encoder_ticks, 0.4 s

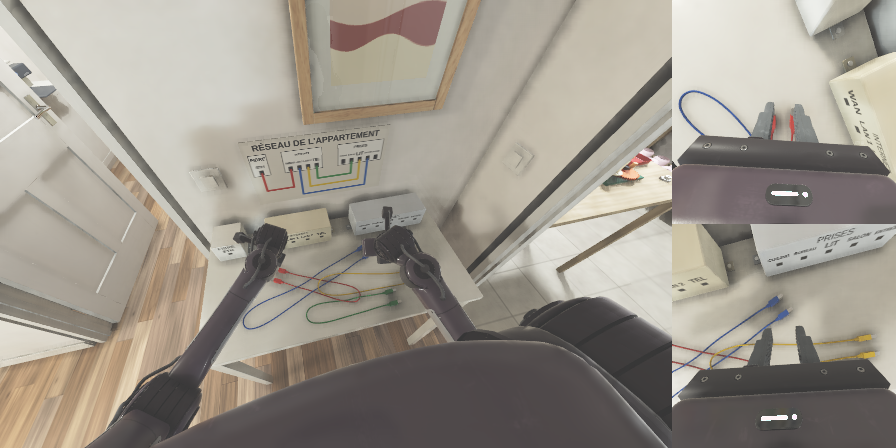R joints -18 15 -1 124 -9 -77 33, 451 -261 143, 49 -12 -87, -24 -97 0, 31. L joints 23 7 -44 82 13 -93 82, 537 80 79, 24 25 -94, 81 -59 5, 26. Torso joints 854. Base. Head -18 51. Camera 127 -25 740, 60 -19 -78, -31 -95 0
1846,2219,2032,3463,1942,1168,2424,31,2311,2129,1550,2976,2196,992,2976,26,854,0,0,2048,1842,2628

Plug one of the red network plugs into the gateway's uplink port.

1845,2218,2032,3464,1942,1168,2424,31,2346,2073,1539,2883,2220,1003,3015,26,854,0,0,2048,1842,2628
